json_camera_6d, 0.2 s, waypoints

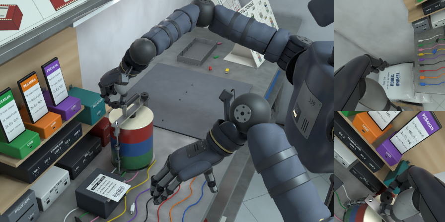R -160 -23 1250, 5 75 66, -95 -17 26, 12, tips 16 28 124, 16 64 126, 7 45 63, -10 42 56, -22 42 51. L 38 161 831, -2 83 56, 100 -3 8, 96, tips 15 12 123, 21 -106 124, 4 -106 125, -13 -107 122, -28 -104 102. Base. Camera 973, 2 -83 -56
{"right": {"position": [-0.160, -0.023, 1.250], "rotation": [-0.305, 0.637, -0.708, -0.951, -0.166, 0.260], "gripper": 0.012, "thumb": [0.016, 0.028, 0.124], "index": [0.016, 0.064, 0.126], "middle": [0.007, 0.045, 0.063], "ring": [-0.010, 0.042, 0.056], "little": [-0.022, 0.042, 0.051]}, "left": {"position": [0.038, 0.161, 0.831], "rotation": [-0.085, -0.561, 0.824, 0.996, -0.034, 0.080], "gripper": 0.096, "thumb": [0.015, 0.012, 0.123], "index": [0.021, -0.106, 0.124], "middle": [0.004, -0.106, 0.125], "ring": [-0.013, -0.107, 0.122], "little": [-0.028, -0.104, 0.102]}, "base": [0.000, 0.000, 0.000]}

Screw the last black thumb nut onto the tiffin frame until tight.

{"right": {"position": [-0.162, 0.015, 1.272], "rotation": [-0.305, 0.638, -0.707, -0.951, -0.168, 0.259], "gripper": 0.000, "thumb": [0.016, 0.040, 0.121], "index": [0.017, 0.052, 0.123], "middle": [0.007, 0.045, 0.063], "ring": [-0.010, 0.041, 0.058], "little": [-0.021, 0.041, 0.051]}, "left": {"position": [0.039, 0.161, 0.830], "rotation": [-0.085, -0.560, 0.824, 0.996, -0.034, 0.080], "gripper": 0.096, "thumb": [0.015, 0.012, 0.123], "index": [0.021, -0.106, 0.124], "middle": [0.004, -0.106, 0.125], "ring": [-0.013, -0.107, 0.122], "little": [-0.028, -0.104, 0.102]}, "base": [0.000, 0.000, 0.000]}
